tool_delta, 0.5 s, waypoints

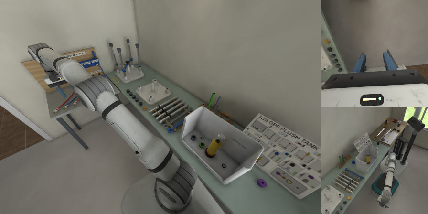R -514 419 529, 0 100 0, -81 0 -59, 47. Base. Head -32 45. Camera 848, 0 71 71, 100 0 0

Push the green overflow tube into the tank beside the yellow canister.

R500499499500500500500 B510508377 E501500
